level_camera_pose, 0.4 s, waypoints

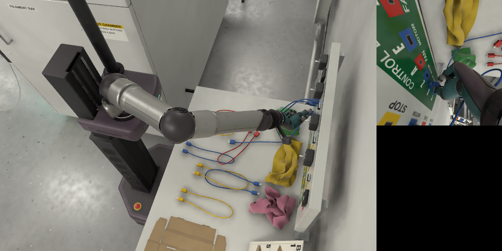R 307 1073 654, 89 -1 46, 0 100 1, 0, tips 16 35 125, 17 56 126, 6 44 67, -10 40 58, -21 40 53. Base. Camera 1276, -12 85 51, 99 14 0
R577768413589499546500600501000t500500500i500500500m500500500r500500500l500500500 B500500500

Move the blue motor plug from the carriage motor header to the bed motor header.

R573768414589499546500600501000t502524491i504477490m500500496r499502498l500501498
